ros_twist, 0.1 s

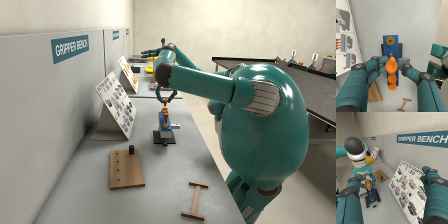R 523 -285 379, 24 96 -13, 97 -24 3, 126, tips 0 -75 146, 12 74 147, -12 74 147. L 414 -90 189, 1 2 -100, -99 -16 -1, 16, tips 0 18 145, 12 -15 146, -12 -16 146. Base. Camera 222 1000 536, 15 -93 -35, -98 -18 5

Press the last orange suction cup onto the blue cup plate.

right_twist: {linear: {x: 0.000, y: 0.000, z: 0.000}, angular: {x: 0.00, y: 0.00, z: 0.00}}
right_gripper: {position: 0.126}
right_thumb: {thumb_x: 0.000, thumb_y: 0.000, thumb_z: 0.000}
right_index: {index_x: 0.000, index_y: 0.000, index_z: 0.000}
right_middle: {middle_x: 0.000, middle_y: 0.000, middle_z: 0.000}
left_twist: {linear: {x: 0.000, y: 0.000, z: 0.000}, angular: {x: 0.00, y: 0.00, z: 0.00}}
left_gripper: {position: 0.002}
left_thumb: {thumb_x: 0.000, thumb_y: 0.000, thumb_z: 0.000}
left_index: {index_x: 0.000, index_y: 0.000, index_z: 0.000}
left_middle: {middle_x: 0.000, middle_y: 0.000, middle_z: 0.000}
cmd_vel: {linear: {x: 0.000, y: 0.000}, angular: {z: 0.00}}
